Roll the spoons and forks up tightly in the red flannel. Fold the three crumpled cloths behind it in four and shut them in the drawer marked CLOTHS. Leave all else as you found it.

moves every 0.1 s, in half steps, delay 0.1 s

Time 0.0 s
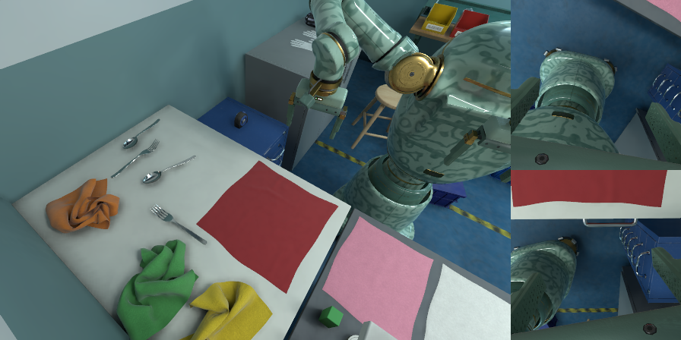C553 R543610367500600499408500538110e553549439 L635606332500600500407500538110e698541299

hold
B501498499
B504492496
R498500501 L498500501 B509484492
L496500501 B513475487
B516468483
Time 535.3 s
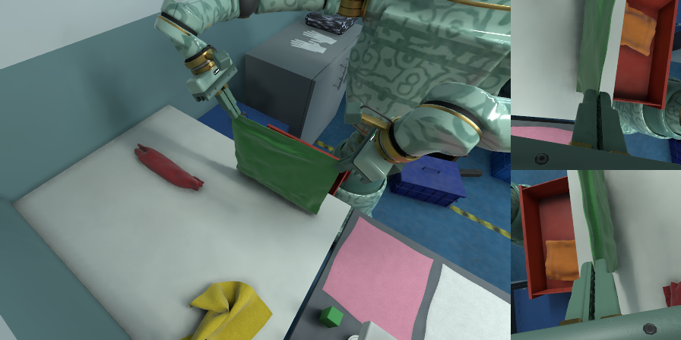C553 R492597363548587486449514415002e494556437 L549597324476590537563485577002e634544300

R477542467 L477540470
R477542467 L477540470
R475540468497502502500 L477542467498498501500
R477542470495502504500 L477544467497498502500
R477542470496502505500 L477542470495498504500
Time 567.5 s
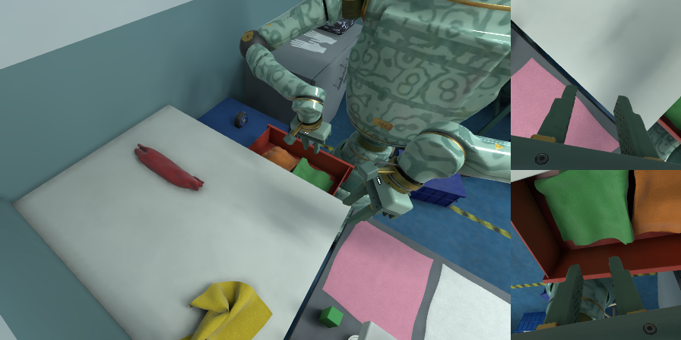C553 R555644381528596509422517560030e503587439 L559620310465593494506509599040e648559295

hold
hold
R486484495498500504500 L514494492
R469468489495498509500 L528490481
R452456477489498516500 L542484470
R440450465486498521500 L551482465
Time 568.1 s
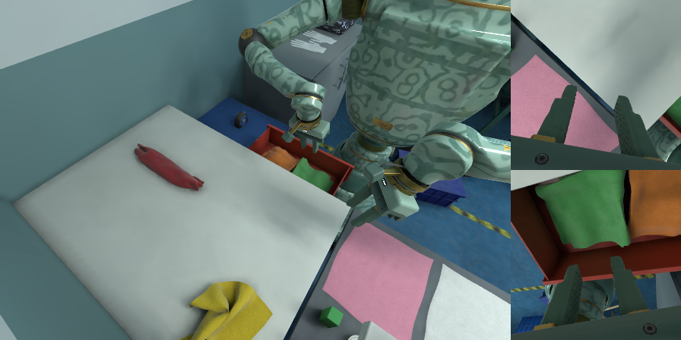C553 R551641380525597508421516560031e501585439 L562619308465593494506509599040e651558294

R438452449483500523500 L555482463
R443460436481500525500 L553484461500498500500
R445468426480500526500 L549484465501496502500
R444474422478500527500e505500468 L544486468
R443480420477500526500e508508471 L542488472500496503500
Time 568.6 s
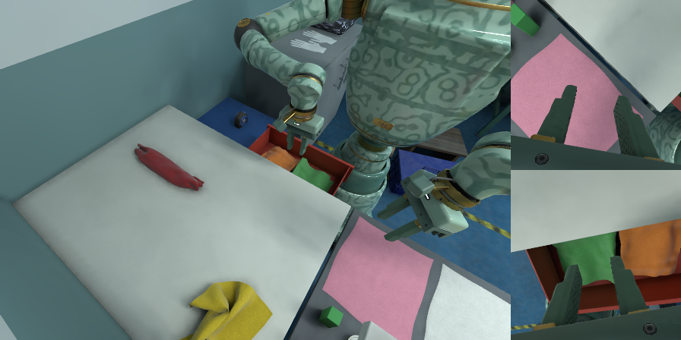C553 R536630366504600492419508557031e499578434 L575614298464593494505508600040e666556292

R443488420477500523500e509512473 L538488473501496504500
R447494419479502522500 L534490476501496504500
R452498416480502520500 L533490477500496503500
R458502413481500518500 L530490480500496503500
R465506413482500516500 L527490482
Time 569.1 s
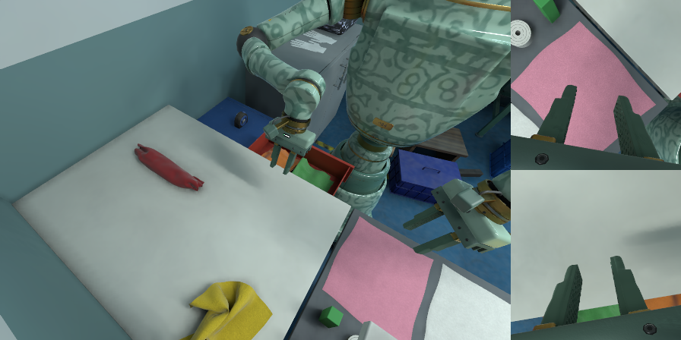C553 R522627344484595474418502558031e502581425 L585612291461592493501508600040e678555293

R474508421485502514500 L522494486500498503500
R480508432486500511500 L515496491500498503500
R486508450489500509500 L511496494
R491508466494500505500 L508496497
R498504481497500502500
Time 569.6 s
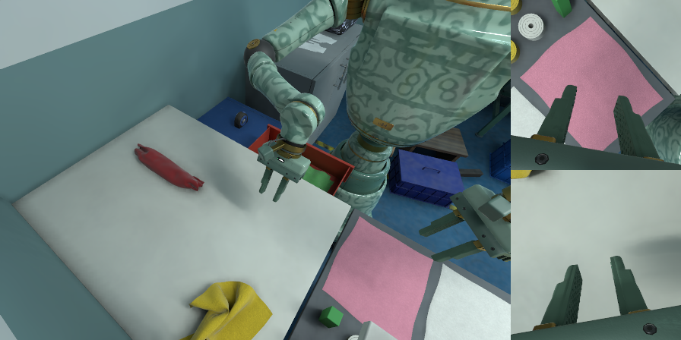C553 R515629325474589463419500558031e507584414 L590610288459591492499508600040e685555294

hold
hold
hold
hold
hold
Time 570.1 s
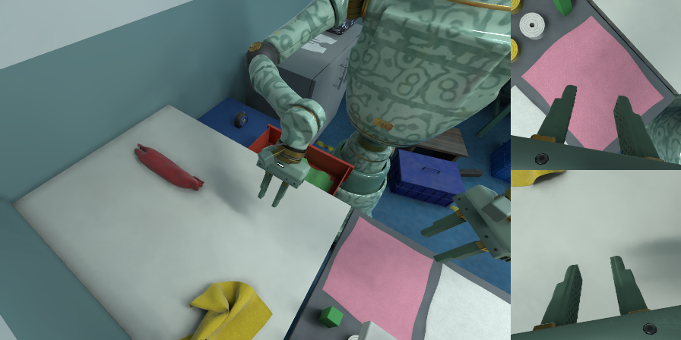C553 R514629322473589462419500558031e508584413 L591610287459591492499508600040e685555294

R501500502
hold
R501500502
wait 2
L500498500
hold
R500496500e494506499 Le502500499
Re492512499 L501498502e502506496
Re488516497 L501498502e504512495
Re488518497 Le502516493
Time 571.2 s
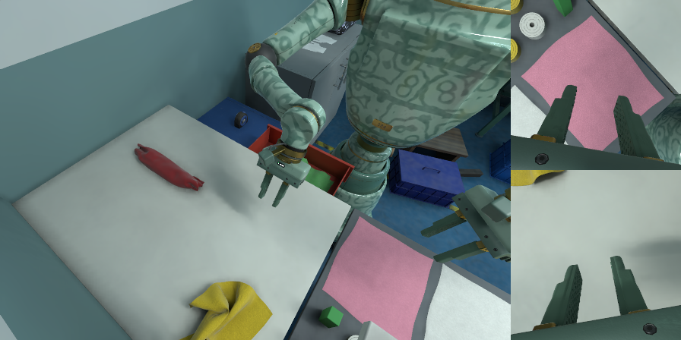C553 R515629322473589462418500558031e507586413 L591610287459591492499508600040e685556294

Re486520495 Le501520494
Re485522494 Le501520492
Re483524491 Le501522492
Re483524491 Le501524492
R500496500e484522489 Le501524492
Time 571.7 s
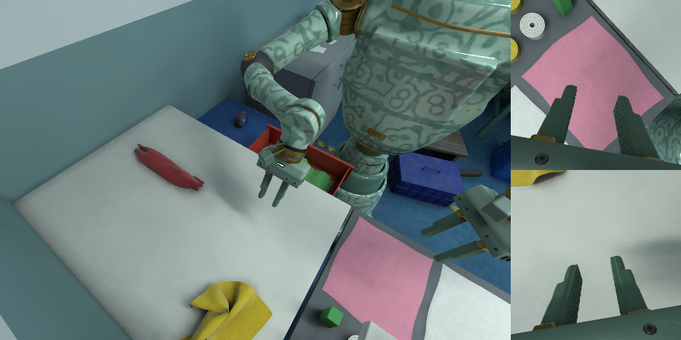C553 R514629322473588462418500558031e504592411 L591610287459591492499508600040e685561292

Re484522489 Le498524491
Re483522488 L501498502e498524491
R500500500e482520486 Le498524491
R500500500500500500500e482520486 Le497524490
Re482520486 Le497526490
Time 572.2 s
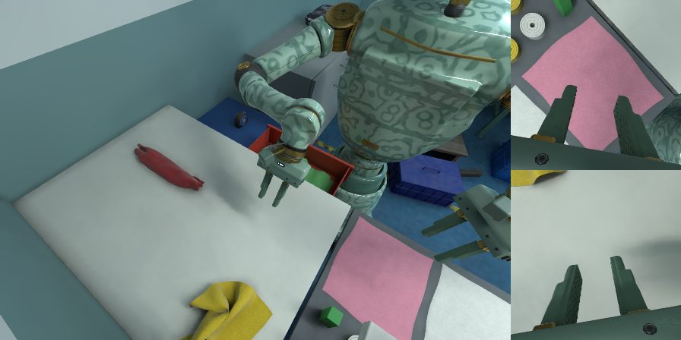C553 R514629322473588462418500558031e499597408 L591610287459591492499508600040e685567290

Re483520485 L501500502e495526491
Re483516485 L500500500e495524491
R500500500e486512488 L500500500e495520491
Re490510490 Le495516494
Re492508493 L501500502e496510495
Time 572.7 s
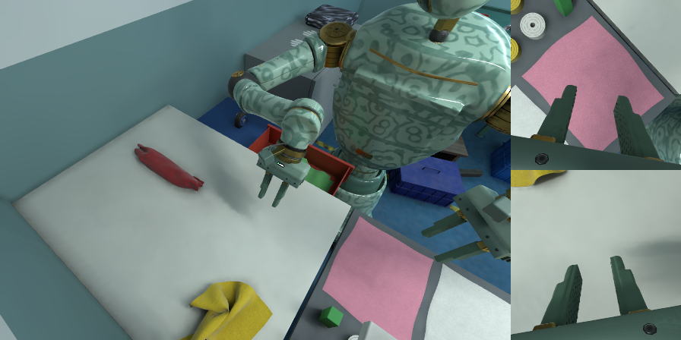C553 R514629322473588462418500558031e495602404 L591610287459591492499508600040e684574287

R501502502 L501502502e498508497
hold
hold
hold
R499504483497500502500
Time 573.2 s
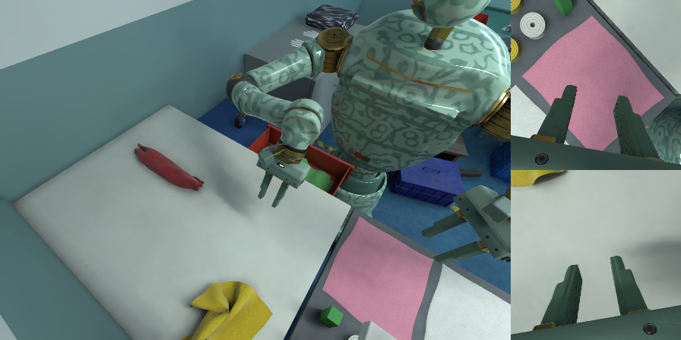C553 R514629322473588462418500558031e494603403 L591610287459591492499508600040e683575286

R497508460495502504500
R495512438492504506500
R495516425491504507500
R494520421489504509500
R493522419489504509500
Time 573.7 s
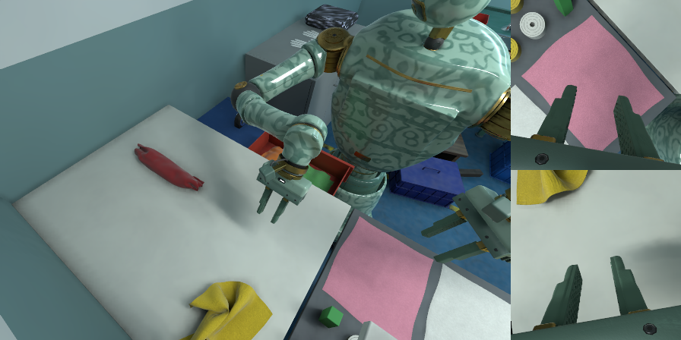C553 R513632310469586459420500560031e499606395 L591610287459591492499508600040e683575286

R493524419489504509500
R493526419489504509500
R493528422489504506500
R492528425489506506500
R492530425491506507500
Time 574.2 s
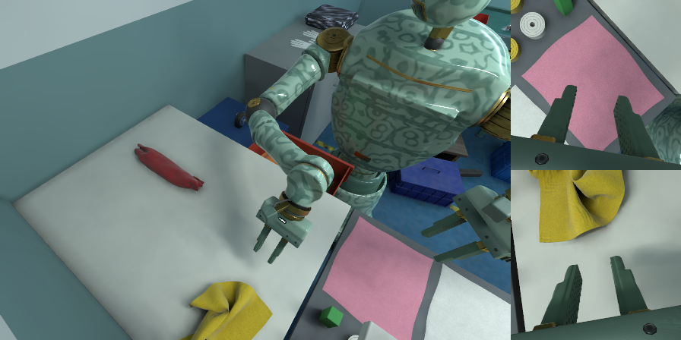C553 R511639289462580454423500563031e510610382 L591610287459591492499508600040e683575286

R492534428491506507500
R494532436492506506500
R494528446494506505500
R495520461
R496514472497502502500
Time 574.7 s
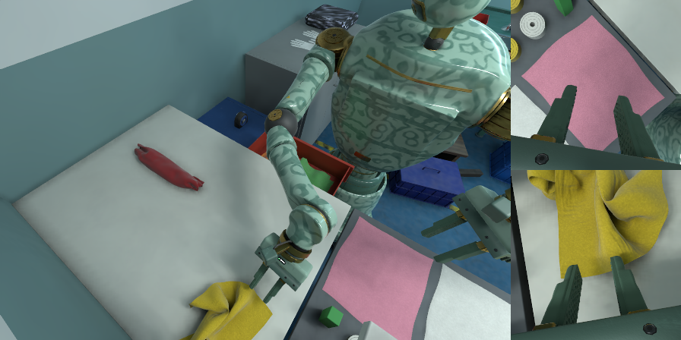C553 R510648271456576452427500568031e524608370 L591610287459591492499508600040e683575286

R499506486
hold
hold
hold
R499504493500504500500
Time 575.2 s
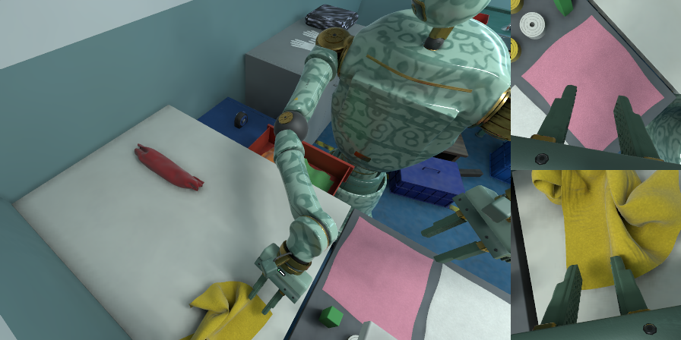C553 R509651268454575452427500569031e529607367 L591610287459591492499508600040e683575286

R497508487500506500500
R499512488
R498514494498502501500
R498518497
R500518497
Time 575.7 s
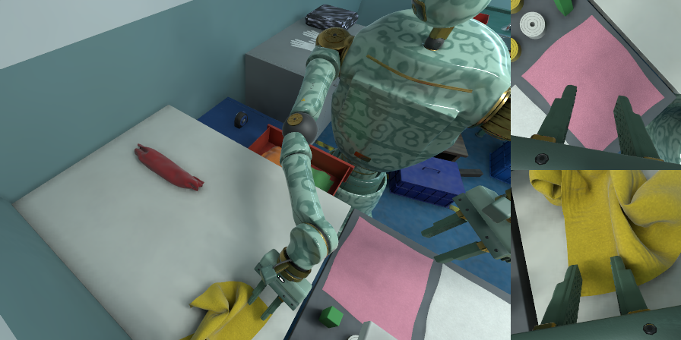C553 R509653265453575453429500571031e534606364 L591610287459591492499508600040e683575286

hold
hold
R500502503500502500497
hold
hold
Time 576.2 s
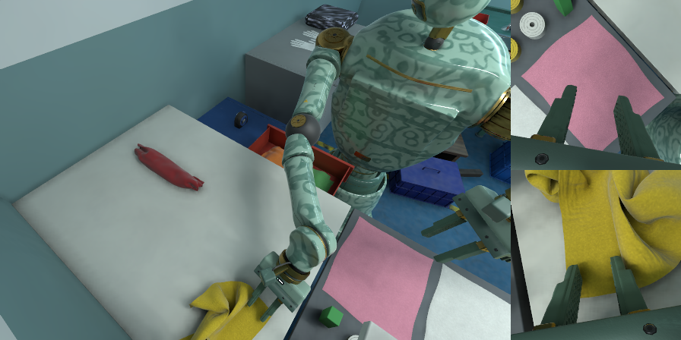C553 R509656265452574453430500571031e536606363 L591610287459591492499508600040e683575286

hold
hold
hold
R498504501502500499496
hold
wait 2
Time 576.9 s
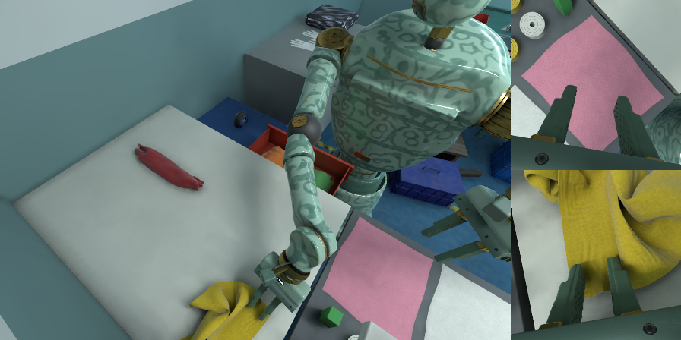C553 R509656265453574453430500571024e537606363 L591610287459591492499508600040e683575286

R500502503500500500494
hold
hold
hold
R500504503502500499494
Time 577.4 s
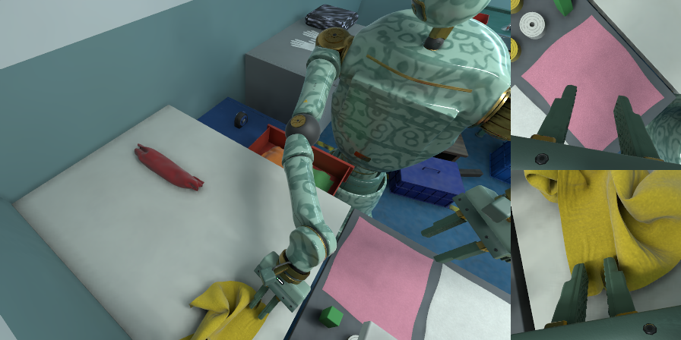C553 R509656265453574453430501571018e536606363 L591610287459591492499508600040e683575286

hold
hold
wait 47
R498502501501500502496
hold
R500504503500500500497
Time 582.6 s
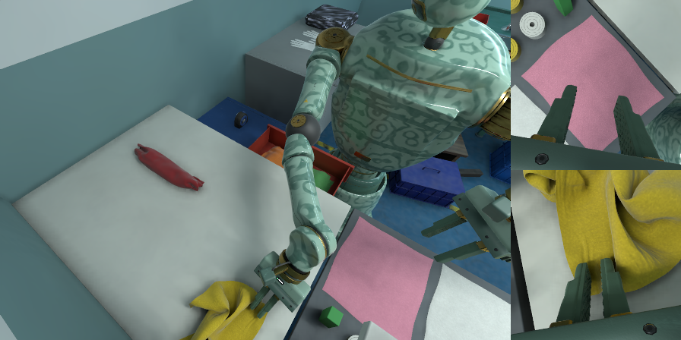C553 R509656265452574453430500571007e536606363 L591610287459591492499508600040e683575286

hold
R501504502502500499506
hold
R501502502502500499497
hold
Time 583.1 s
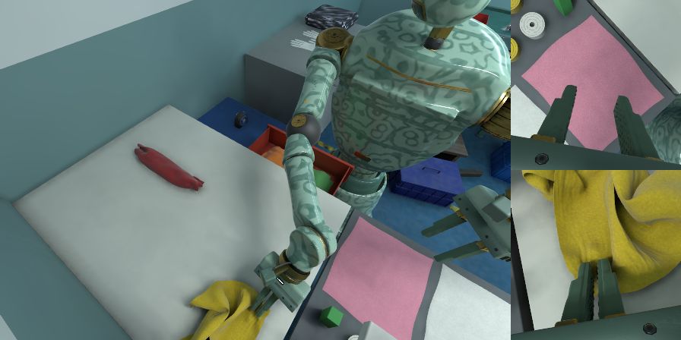C553 R509656265452574453430500571007e537606363 L591610287459591492499508600040e683575286

hold
hold
R498504501500500500497
hold
hold
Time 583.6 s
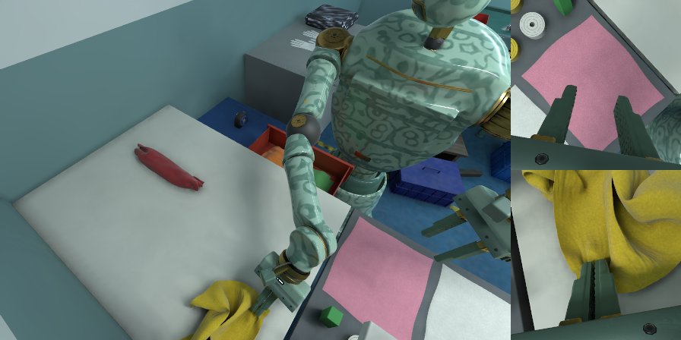C553 R509656265452574453430500571002e537606363 L591610287459591492499508600040e683575286

R500504503500500500504
hold
hold
hold
hold
R509498511
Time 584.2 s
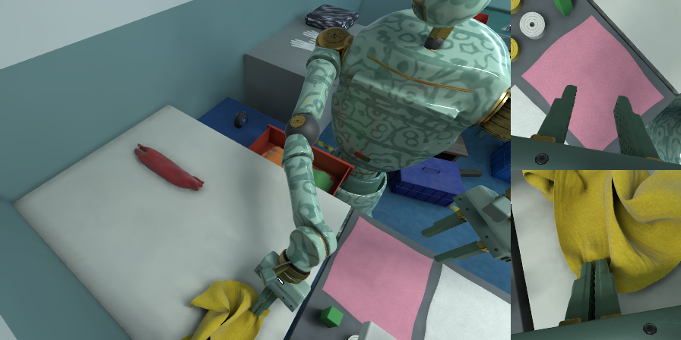C553 R509656265452574452429500571002e536607363 L591610287459591492499508600040e683575286

R518494524502500499500
R528494539e447524533
R535496551503498498500
R539498556505496496500
R539500556505496496500
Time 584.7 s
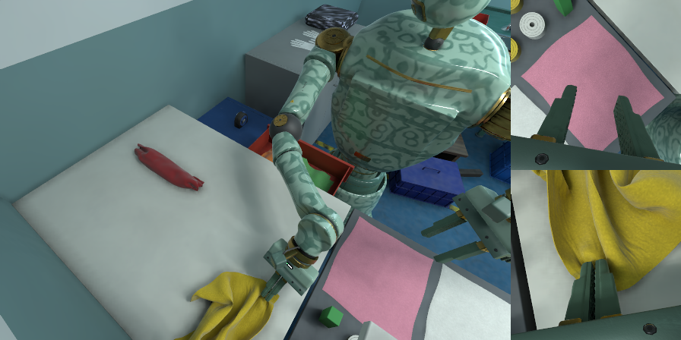C553 R515654274454575453429500570002e526612370 L591610287459591492499508600040e683575286

R539500556505496496500
R539500556506494495500
R539500556506494495500e475520530
R539500556506494495500e476516528
R537500557506492495500
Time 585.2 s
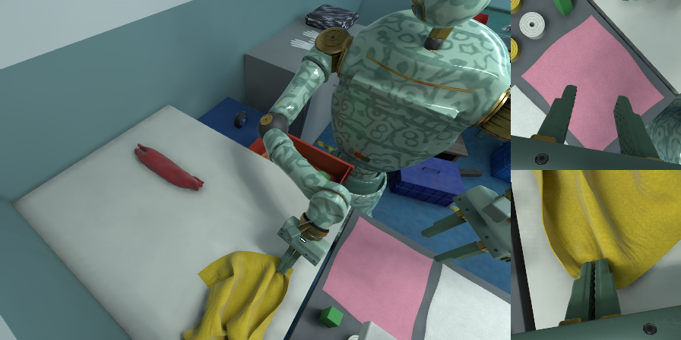C553 R525654288459578453425500566002e518619379 L591610287459591492499508600040e683575286

R535500559506492495500
R534500560508492494500
R532500561508490494500
R531500562508488494500
R529500561509488495500
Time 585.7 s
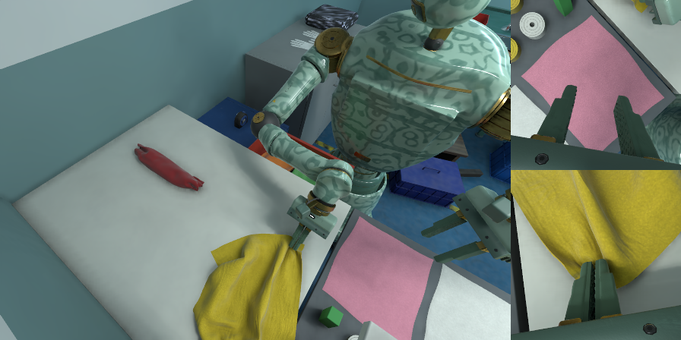C553 R534655304467582454420501560002e513624387 L591610287459591492499508600040e683575286

R526500556509490495500
R521500547509490495500
R515500536506492495500
R512500526503494498500
R507500515
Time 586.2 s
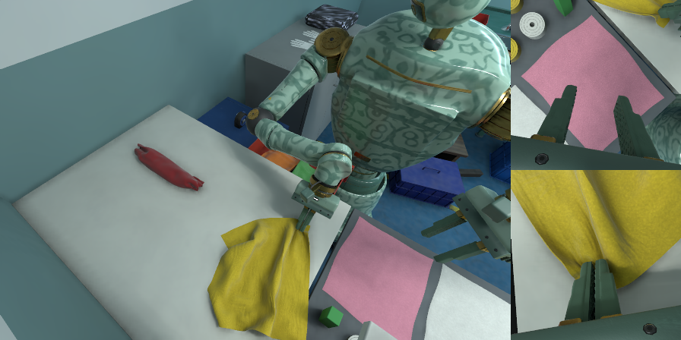C553 R539655316474586457415501553002e509626394 L591610287459591492499508600040e683575286

hold
hold
hold
hold
R491498502502492499500
R479498506502484499500
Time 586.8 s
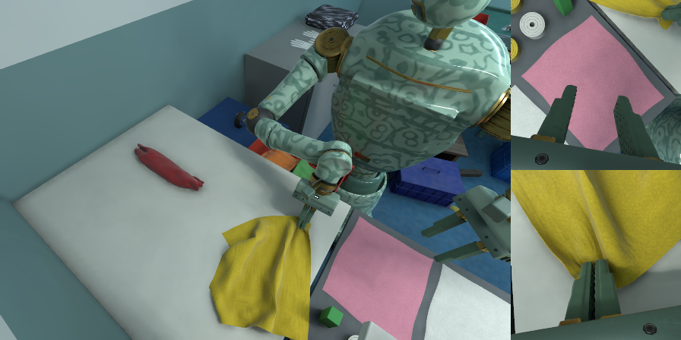C553 R540655317474587457414500551002e509626395 L591610287459591492499508600040e683575286

R467498510502476499500
R460498513503468498500
R457498516503466498500
R458498520504466499500
R461498525504466499500
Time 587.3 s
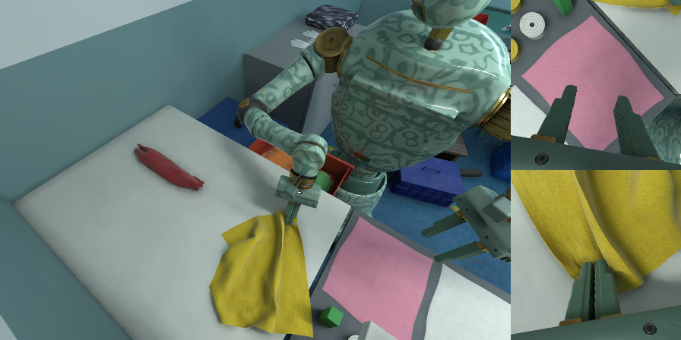C553 R530655320487588454404500528002e502624405 L591610287459591492499508600040e683575286

R461498528504466499500
R461500528504466499500
R461500528504466499500
R459498529504466499500
R461498531506468501500
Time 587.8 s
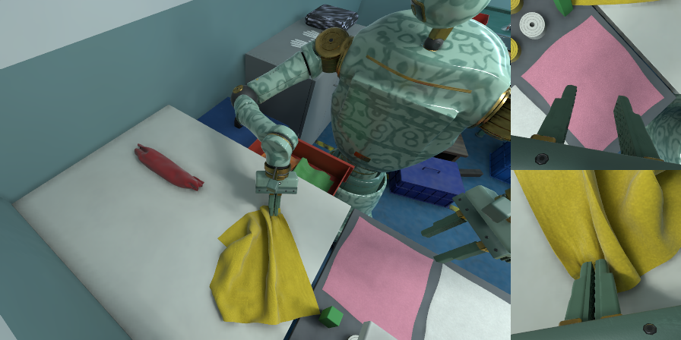C553 R519655327502590456400500497002e496621417 L591610287459591492499508600040e683575286

R462500532506470501500
R463500534506472501500
R467500539506476501500
R469500542506478501500
R473500541506482501500
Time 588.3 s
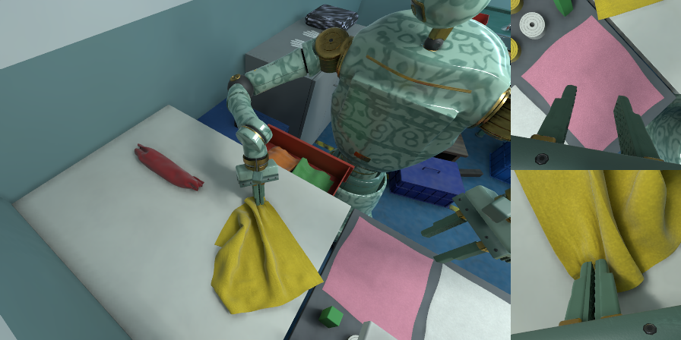C553 R509655336511592461404500472002e492618427 L591610287459591492499508600040e683575286

R480500536504486502500
R487500525503490500500
R492500519503492500500
R496500511
hold
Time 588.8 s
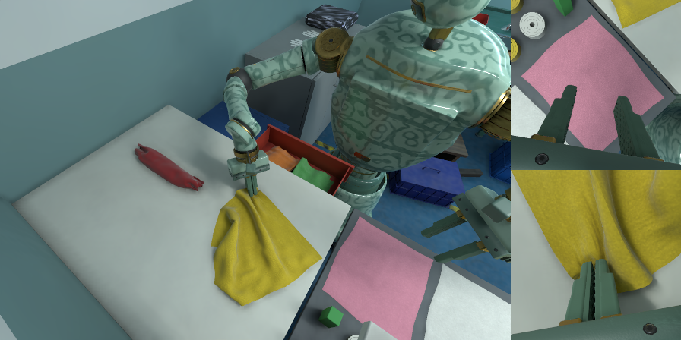C553 R505655343515593466408500461002e491615433 L591610287459591492499508600040e683575286

R500498500
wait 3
R501500502
L500500500
Re505492504 Le502492503
R500500500e508486504 Le504488505
Re511484504 L501500502e505486506
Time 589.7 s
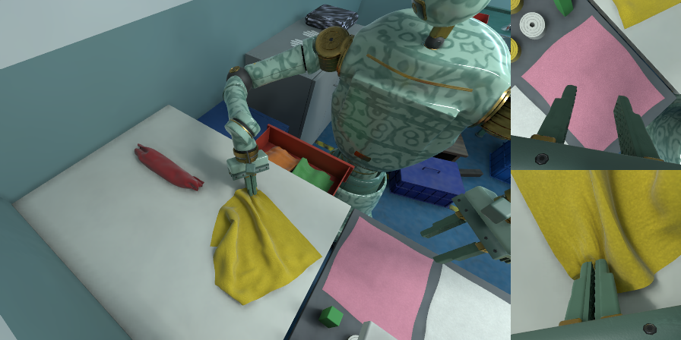C553 R505655343515593466408500461002e491614434 L591610287459591492499508600040e683575286

R501504502e514486505 Le503486508
Re515482503 Le503482508
Re516480505 Le505480509
Re518478504 Le505478509
Re518476504 Le505474509
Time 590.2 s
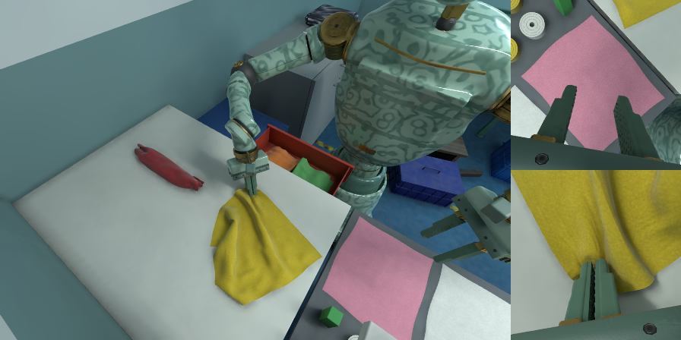C553 R505655343515593466408501461002e495610434 L591610287459591492499508600040e684570288

Re520476502 Le505474509
Re520476502 Le503476510
Re520474502 Le503476510
Re518474501 Le502474509
R498498501e518476501 Le502476509
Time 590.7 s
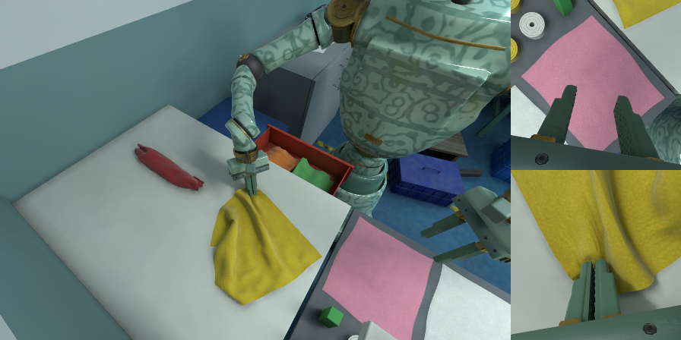C553 R505655343515593466408501461002e500603435 L591610287459591492499508600040e685564291

Re520476500 L500498503e502478509
Re520474500 Le500476510
R501496502e519476498 Le502476509
Re514480499 L502498499e501480507
Re510484500 Le501486504
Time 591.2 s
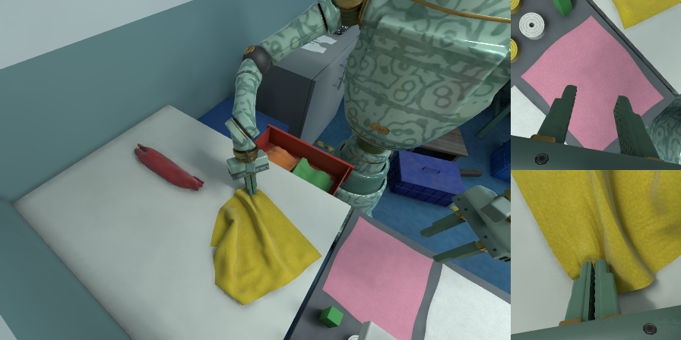C553 R505655343515593466408501462002e505596434 L591610287459591492499508600040e685557293

Re507488499 L500498500e501488504
R500496500 Le502492503
hold
L501496502
hold
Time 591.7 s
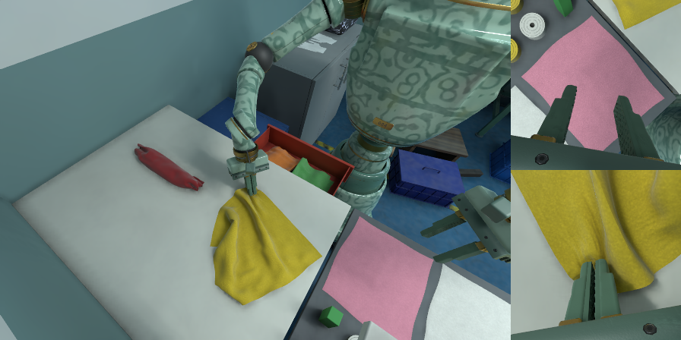C553 R505655343515593466408501462002e507593433 L591610287459591492499508600040e685555294

hold
hold
R505498509500498500500 L487506510502506499503
R509498518501494502500 L472516522505514496506
R513500530501492502500 L457524533505522494500
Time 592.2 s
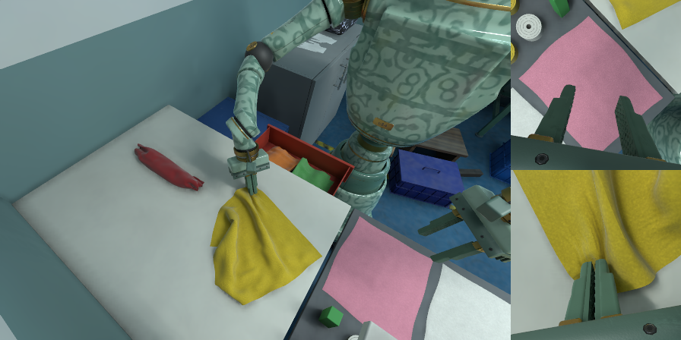C553 R505655344515593466408500461002e507593434 L589611289460591494502507600046e684555294

R517500538503490500500 L448530538505528491503
R519500538503490500500 L445534540505530491500
R521498537503492500500 L445538540504532489500
R522500538503492500500 L448540540503532490500
R522500538503492500500 L449540539500534490504
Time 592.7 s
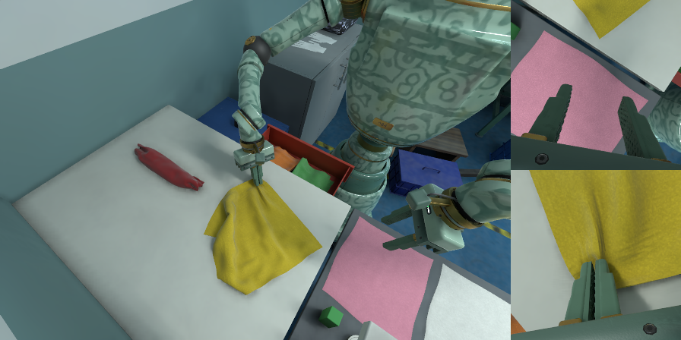C553 R510655353516594469411500454002e506593442 L575620298469595509529501596049e666559293

R521500537502492499500 L451540538500534490500
R523498536500494500500 L451542535499534488500
R523498536500494500500 L453544534497534490500
R523500536502494499500 L455544533497534490500
R520498530 L462540529497530492500
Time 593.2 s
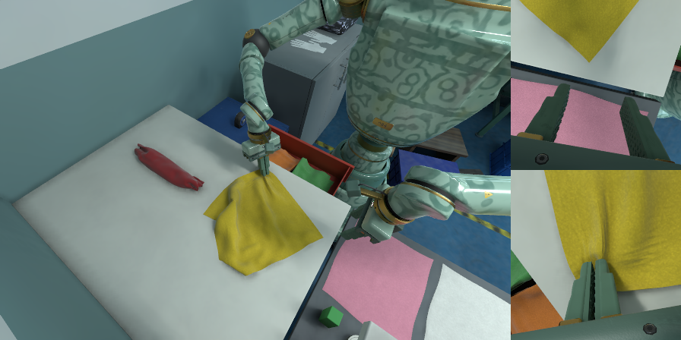C553 R516655363517594471414500448002e505591450 L562632308483597516558497582053e644566297

R517498525499496498500 L468534525495524494500
R512498519 L478524517496518495500
R508500514500498500500 L484518512498514497500
R505500506
L498502501
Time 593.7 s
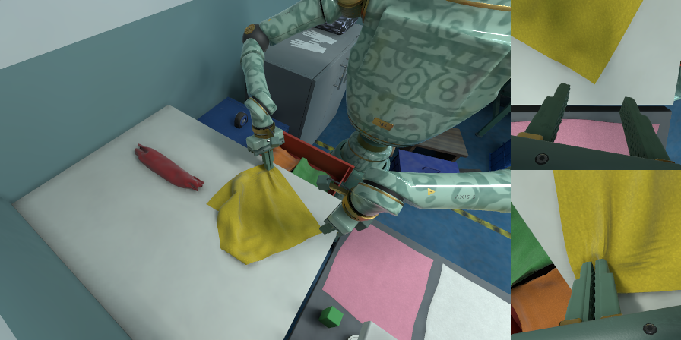C553 R519655368519594471416500446002e505589456 L555640313491598517572494569053e631570304

hold
hold
L496506505500508497500
L493514511501516494500
L491526517501524492500
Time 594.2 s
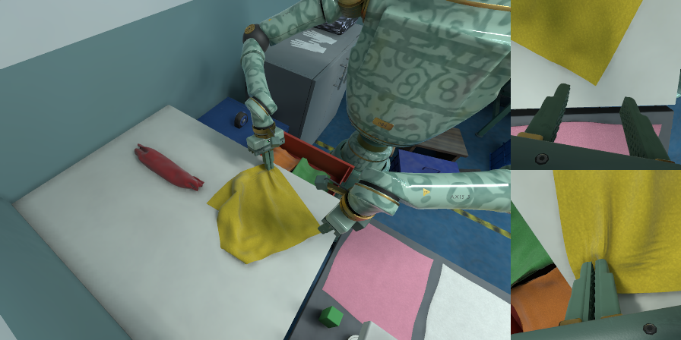C553 R519655368519594471416500446002e505589456 L555641313493598517574493567053e629571305

L490534520501528489500
L491540517503526490500
L494542512501520494500
L499540506499514498500
L500534500498510501500
